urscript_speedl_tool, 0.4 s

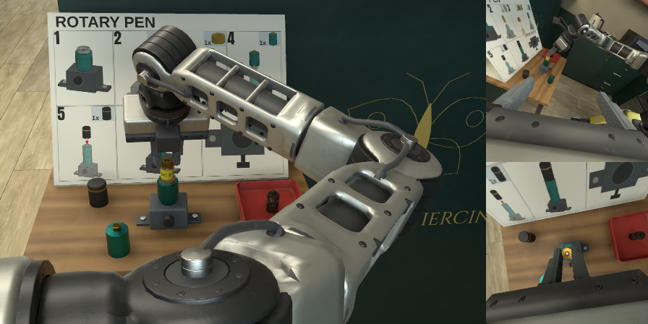R -96 410 664, -8 90 42, 98 0 17, 17. L -425 257 507, 92 34 17, 25 -19 -95, 110. Camera 533, 2 53 85, 100 -5 0

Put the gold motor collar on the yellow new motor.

speedl(in_tool([0.000, 0.000, 0.000, 0.00, 0.00, 0.00]), a=5) # right
rq_move(172) # right
speedl(in_tool([0.000, 0.000, 0.000, 0.00, 0.00, 0.00]), a=5) # left
rq_move(0) # left
